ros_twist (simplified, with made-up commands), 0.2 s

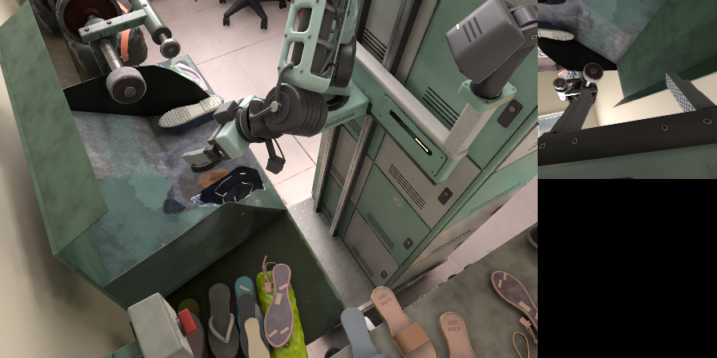R 568 -15 541, 50 -59 -63, 79 60 6, 104. Camera 675 444 1107, -25 -47 -84, -88 47 0

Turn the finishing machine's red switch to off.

twist: {linear: {x: 0.115, y: 0.070, z: 0.016}, angular: {x: 1.03, y: -0.25, z: 0.01}}
gripper: {position: 0.097}
